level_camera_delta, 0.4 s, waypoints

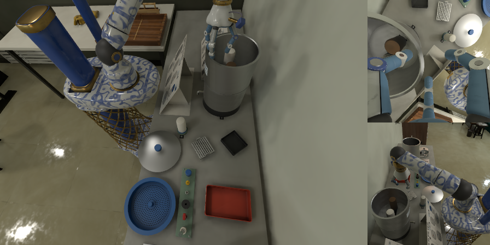R 96 421 546, -4 98 -21, -100 -5 -6, 65, tips 0 -40 146, 35 20 146, -35 20 147. Camera 1593, -6 87 48, 100 7 0

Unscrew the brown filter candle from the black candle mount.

R575532540498521494501i500500501m500501500
